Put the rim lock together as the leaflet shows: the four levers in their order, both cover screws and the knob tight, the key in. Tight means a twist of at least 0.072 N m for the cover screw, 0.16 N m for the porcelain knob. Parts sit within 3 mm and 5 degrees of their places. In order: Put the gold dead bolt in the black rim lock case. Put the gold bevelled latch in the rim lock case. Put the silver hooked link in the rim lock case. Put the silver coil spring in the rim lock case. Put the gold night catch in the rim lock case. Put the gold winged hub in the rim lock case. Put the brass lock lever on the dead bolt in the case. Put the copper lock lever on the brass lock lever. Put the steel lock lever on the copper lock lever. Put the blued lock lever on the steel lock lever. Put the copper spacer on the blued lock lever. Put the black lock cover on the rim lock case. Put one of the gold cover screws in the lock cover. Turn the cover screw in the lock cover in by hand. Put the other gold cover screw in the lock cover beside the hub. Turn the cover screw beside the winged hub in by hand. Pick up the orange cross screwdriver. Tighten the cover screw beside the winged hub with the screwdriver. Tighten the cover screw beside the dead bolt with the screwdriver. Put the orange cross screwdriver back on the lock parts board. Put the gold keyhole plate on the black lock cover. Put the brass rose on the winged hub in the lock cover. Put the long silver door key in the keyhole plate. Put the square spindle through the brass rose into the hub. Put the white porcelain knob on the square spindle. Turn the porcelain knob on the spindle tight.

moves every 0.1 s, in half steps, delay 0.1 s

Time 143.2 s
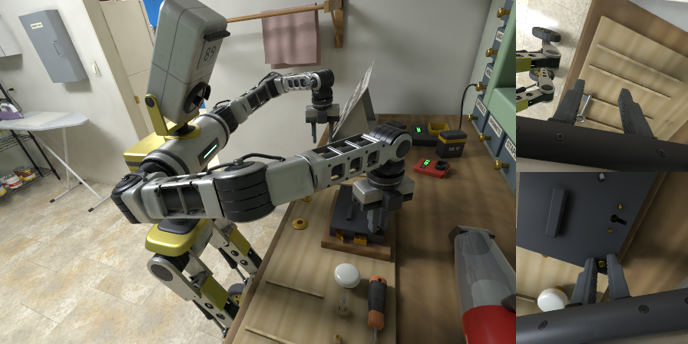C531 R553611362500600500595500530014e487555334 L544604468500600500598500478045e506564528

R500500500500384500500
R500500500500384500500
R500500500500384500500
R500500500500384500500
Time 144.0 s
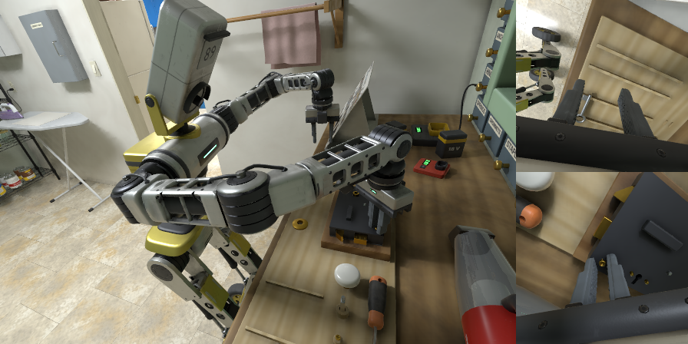C531 R553611362500600500463500593014e487559333 L544604468500600500597500478045e506564528

R500500500500384500500
R500500500500384500500
R500500500500384500500e503500501
R500502500500384500500
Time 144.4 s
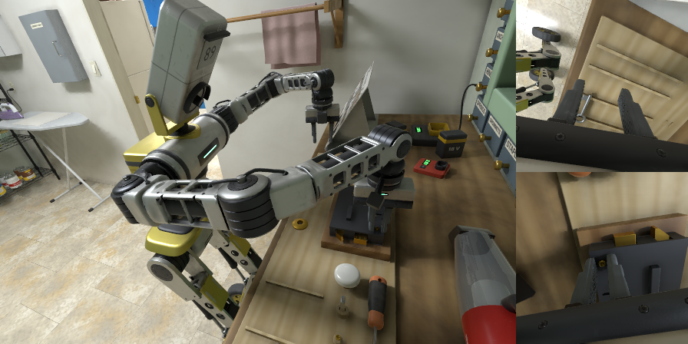C531 R553611362500600500402500521014e487560332 L544604468500600500597500478045e506564528

R500500500500384500500
R500500500500384500500
R502500499500384500500
R500500500500384500500
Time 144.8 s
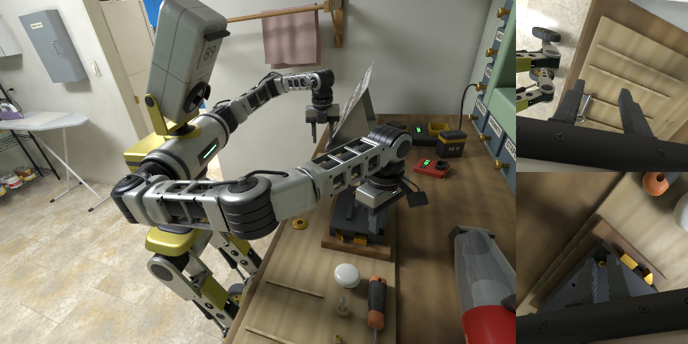C531 R553611362501600500421501438014e487561332 L544604468500600500597500478045e506563528

R500500500500384500500
R500500500500384500500
R500500500498402501485
R500500500498482501500
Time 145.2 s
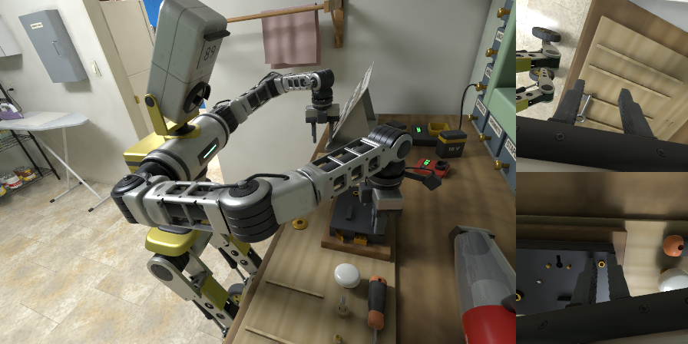C531 R553611362500600500495500400014e487562332 L544604468500600500597500478045e506563528

R500500500500568500500
R500500500500608500500
R500500500500616500500e498490501
R500500500500616500500
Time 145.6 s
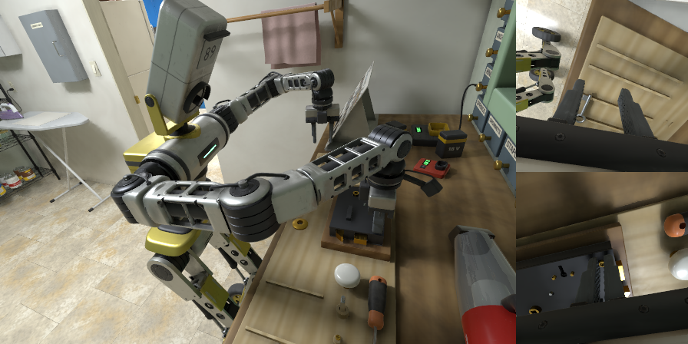C531 R553611362500600500460500409007e488562332 L544604468500600500598500478045e506563528

R500500500500616500500
R500500500500616500500
R500500500500614500500
R500500500500614500500
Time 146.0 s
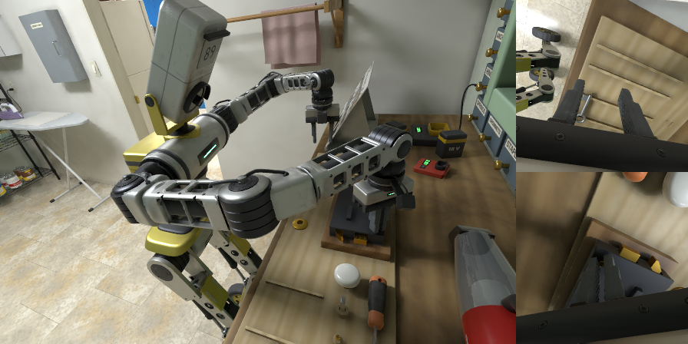C531 R553611362500600500401500483007e487561333 L544604468500600500597500478045e506563528

R500500500500616500500
R500500500500616500500
R502500499500616500500
R502500499500616500500e499488503
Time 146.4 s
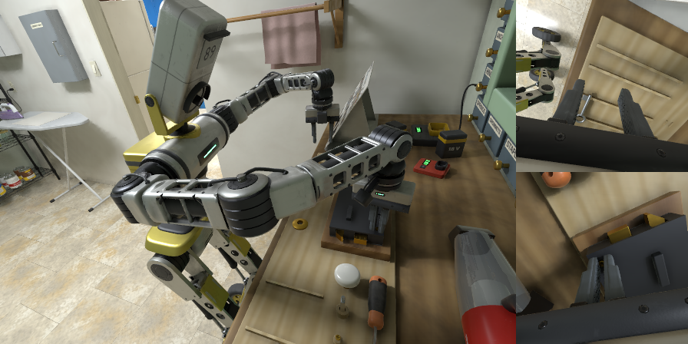C531 R553611362500600500424500565007e487560332 L544604468500600500597500478045e506563528

R502500499498616501500
R502500499498616501500
R502500499499616498500
R502500499499616498500
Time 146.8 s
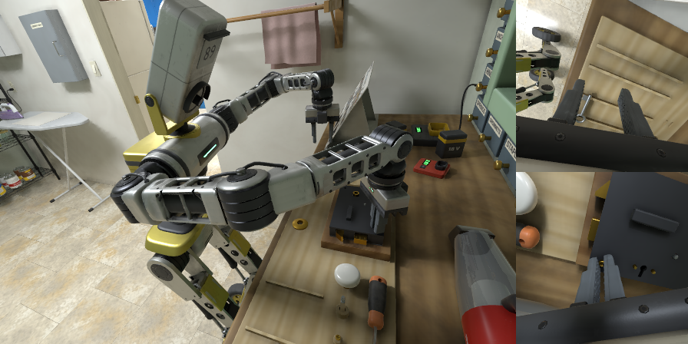C531 R553611362499600500501500600007e487558333 L544604468500600500597500478045e506563528

R502500499500616500500
R502500499498616501500
R502500499498614501500
R502500499499614498500
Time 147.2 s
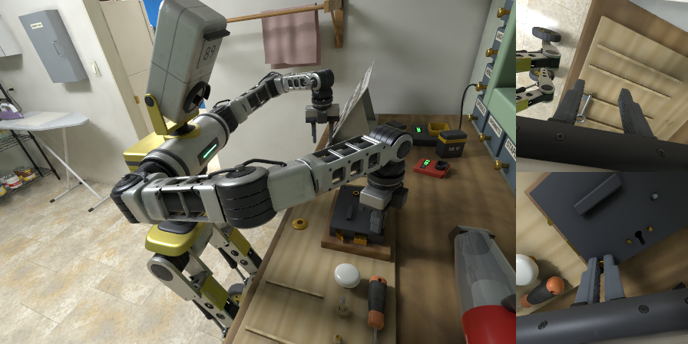C531 R553611362500600500577500564007e487557333 L544604468500600500597500478045e506563528

R502502499499616498500e497484503
R502500499500616500500
R502500499500616500500
R502502499500616500500
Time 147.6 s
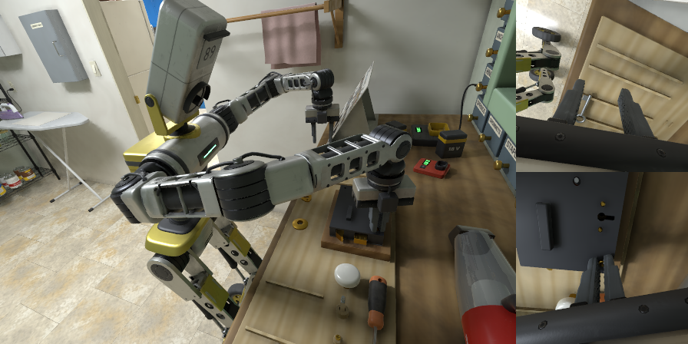C531 R553611362500600500600500493007e486554334 L544604468500600500598500478045e506563528

R502502499500608500500
R500500500500568500500
hold
hold
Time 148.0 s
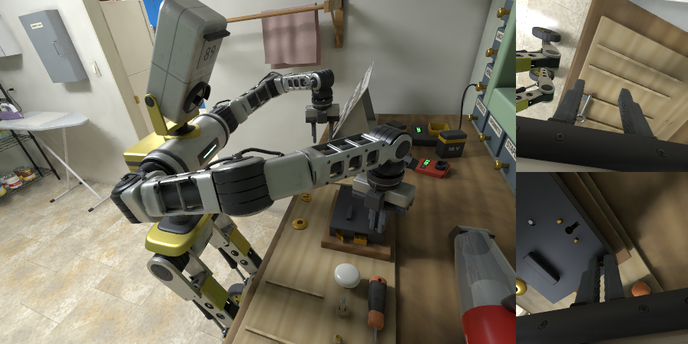C531 R553611362500600500569500427007e486552335 L544604468500600500598500478045e506563528

hold
R500500500500452500515
R500500500500404500507
R499502498500386500500
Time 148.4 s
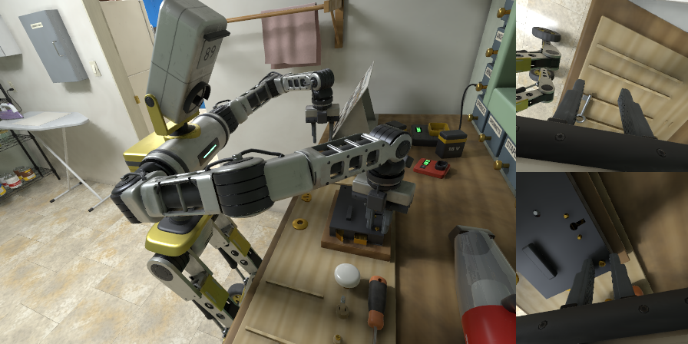C531 R553611362500600500584500447022e486553334 L544604468500600500597500478045e506563528

R501500497500384500500
R500500500498384501500
R501500502498384501500
R501500502500384500500
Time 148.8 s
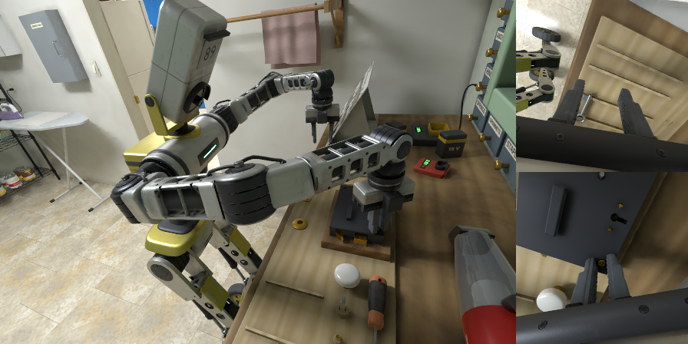C531 R553611362500600500595500530014e487555334 L544604468500600500597500478045e506563528

R500500500500384500500
R499500498500384500500
R500500500500386500500
R500500500500386500500
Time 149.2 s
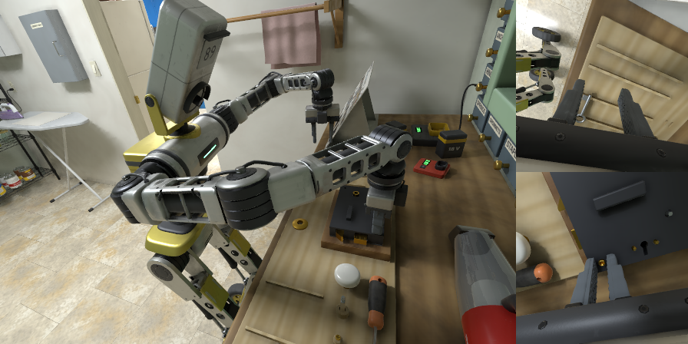C531 R553611362500600500538500593014e487557333 L544604468500600500597500478045e506563528

R500500500500384500500
R500502500500384500500
R500502500500384500500e499502498
R500500500500384500500
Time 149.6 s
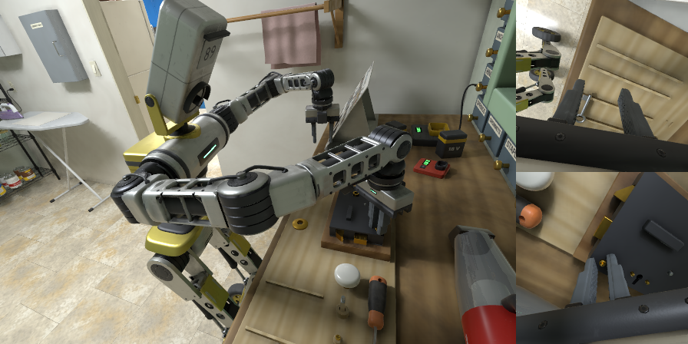C531 R553611362500600500454500589014e487559333 L544604468500600500597500478045e506563528

R500498500500386500500
R500500500501386502500
R500500500501384502500
R501500502500384500500
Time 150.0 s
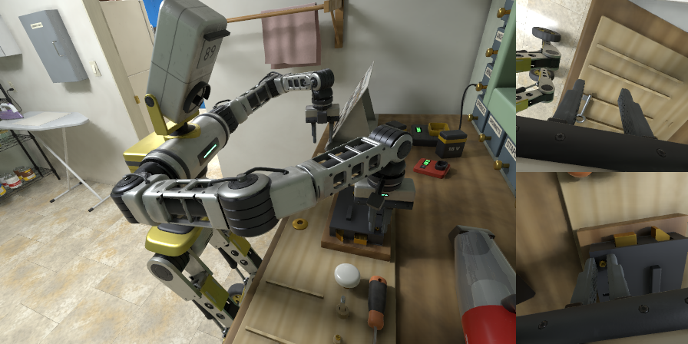C531 R553611362500600500402500522014e487560333 L544604468500600500597500478045e506563528

R500500500500384500500
R500500500500384500500
R500500500500386500500
R500500500500386500500
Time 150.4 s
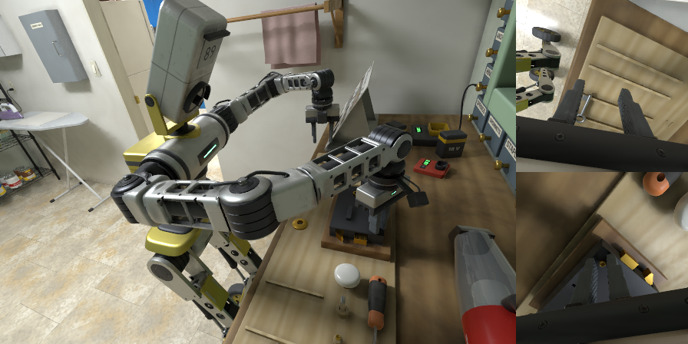C531 R553611362500600500421500439014e488561333 L544604468500600500597500478045e506563528

R500500500500384500500
R500500500500384500500
R500502500500400500486
R500500500500482500500
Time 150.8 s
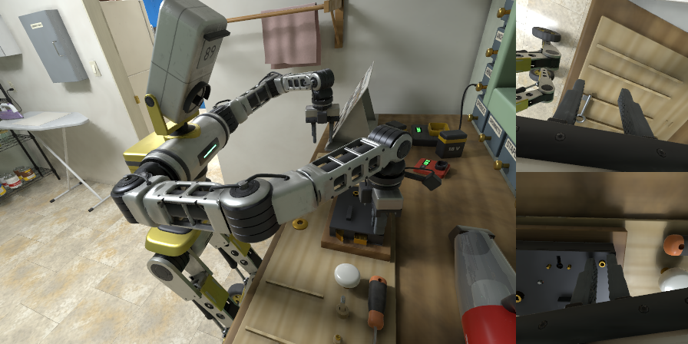C531 R553611362500600500494500400014e488563332 L544604468500600500598500478045e506563528

R500500500500568500500e501492502
R500500500500608500500
R500500500500616500500
R500500500500616500500
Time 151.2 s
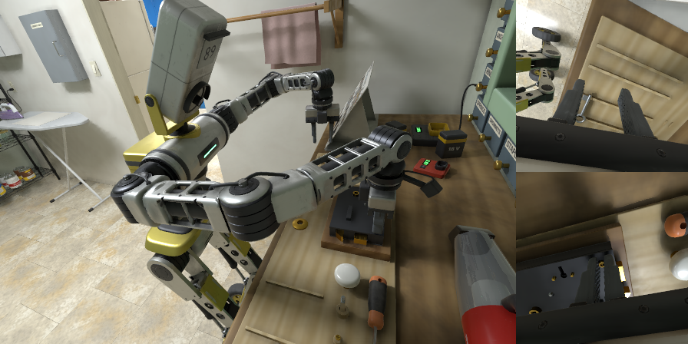C531 R553611362500600500449500414007e487562332 L544604468500600500597500478045e506563528

R500500500500616500500
R500500500500616500500
R500500500500616500500
R500500500500614500500
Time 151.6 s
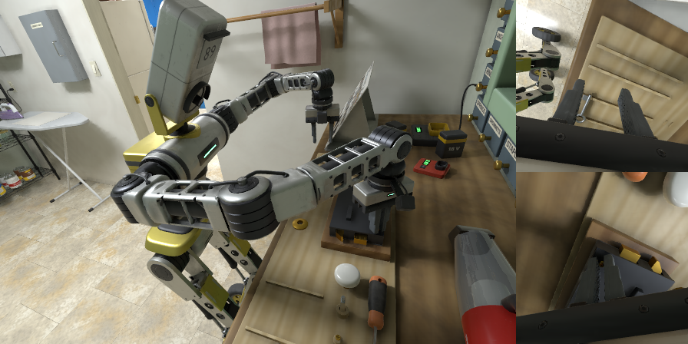C531 R553611362500600500401500484007e487561332 L544604468500600500597500478045e506563528

R501500502500614500500e499488503
R501500502500616500500
R503500501500616500500
R502500499500616500500
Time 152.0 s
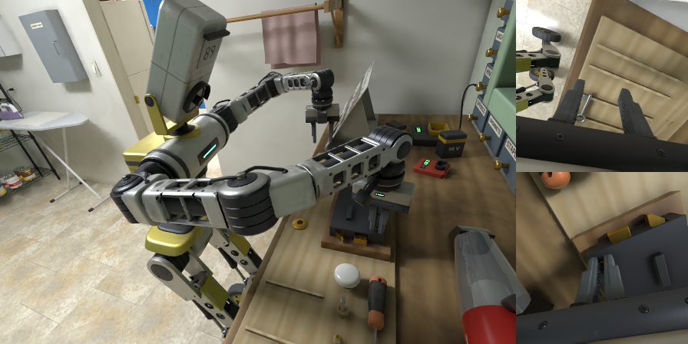C531 R553611362500600500424500565007e487559333 L544604467500600500597500478045e506563528

R502500499499616498500
R502500499499616498500
R502500499500616500500
R502500499500616500500
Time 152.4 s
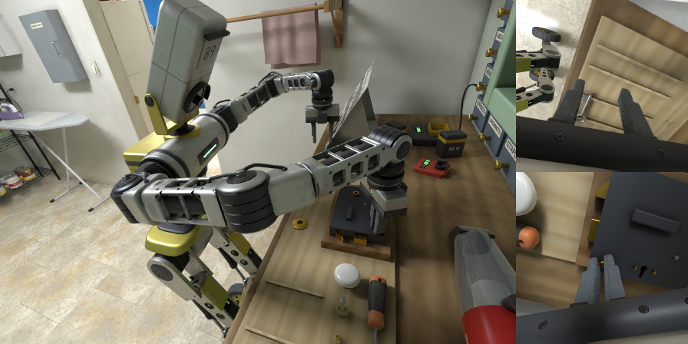C531 R553611362500600500501500600007e487558333 L544604468500600500597500478045e506563528

R502500499500616500500
R502500499498616501500
R502500499498616501500
R502500499497614499500e498484505
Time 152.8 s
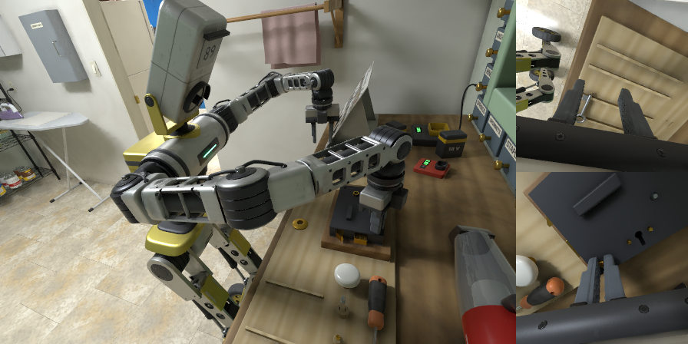C531 R553612362500600500578500563007e487557333 L544604468500600500598500478045e506563528

R502500499499614498500
R501500497500616500500
R501500497500616500500
R501500497500616500500
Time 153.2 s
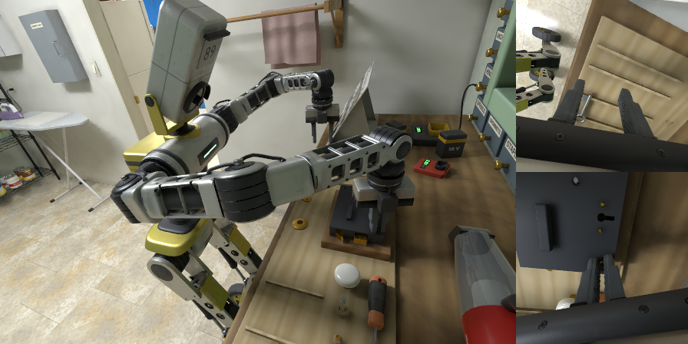C531 R553612362500600500600500492007e487555334 L544604468500600500598500478045e506563528

R501500497500608500500
R499500498498568501500
R499500498498524501500
hold
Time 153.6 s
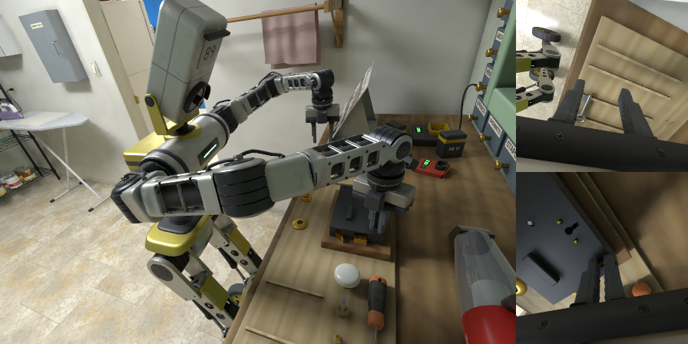C531 R553612362500600500570500428007e486553335 L544604468500600500598500478045e506563528

hold
R499500498500452500514
R499500498500404500507
R499500498500388500500
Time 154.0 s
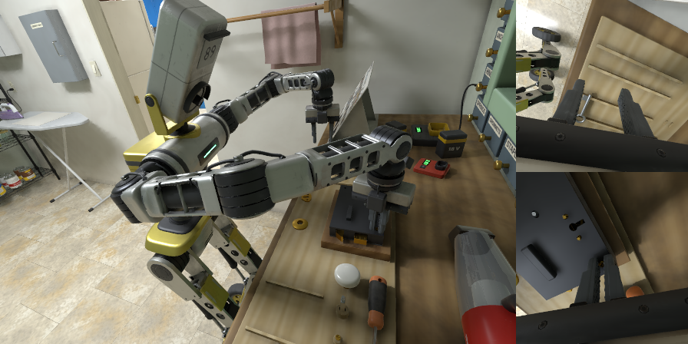C531 R553612362500600500584500446020e487553334 L544604468500600500597500478045e506563528

R501500502500386500500
R501500502500386500500
R500500500500386500500
R500500500500386500500
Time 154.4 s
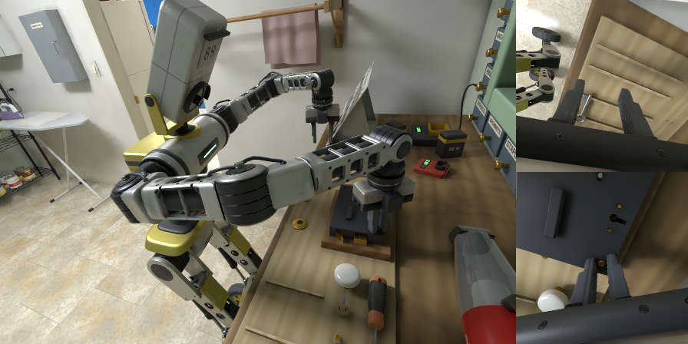C531 R553611362500600500596500528014e487556334 L544604468500600500597500478045e506563528

R501500502500386500500
R500500500500388500500
R500500500500388500500
R500500500500386500500e500500500
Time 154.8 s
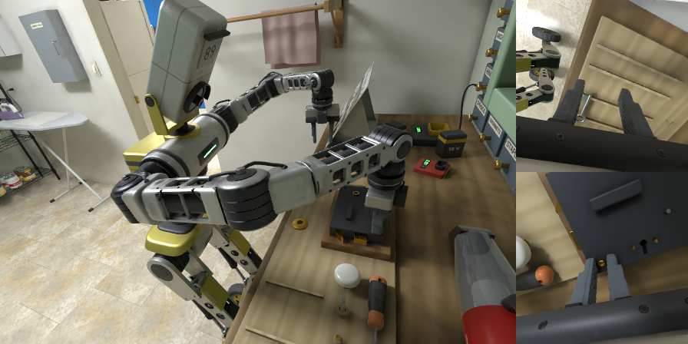C531 R553611362500600500542500591014e487558333 L544604468500600500597500478045e506563528

R500500500500386500500
R500500500500386500500
R500502500500386500500
R500500500500386500500
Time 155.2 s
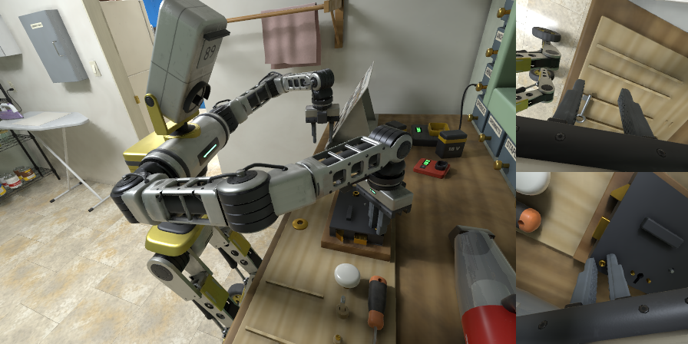C531 R553611362500600500458500591014e487558333 L544604468500600500597500478045e506563528

R500498500500386500500
R500500500500386500500
R500502500500388500500
R500500500501388502500
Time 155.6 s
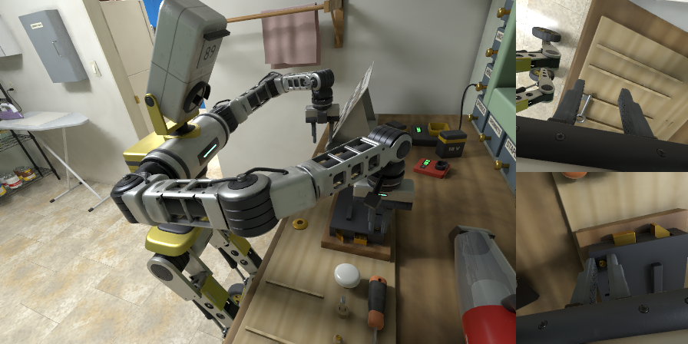C531 R553611362500600500404501527014e487560332 L544604468500600500597500478045e506563528

R500500500501386502500
R500500500500386500500
R500500500500386500500
R500500500500386500500
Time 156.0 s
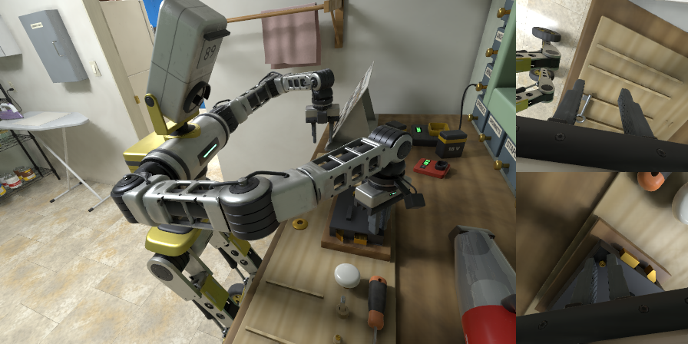C531 R553611362500600500416500445014e488562332 L544604468500600500598500478045e506563528

R500500500500386500500
R500500500500386500500
R500500500500402500485
R500500500500482500500
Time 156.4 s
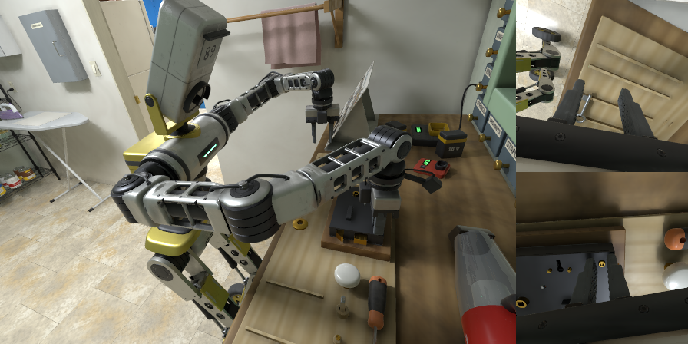C531 R553611362500600500476500403014e488563332 L544604468500600500598500478045e506563528

R500500500500568500500e498492501
R500500500500606500500
R500500500500614500500
R500500500500614500500
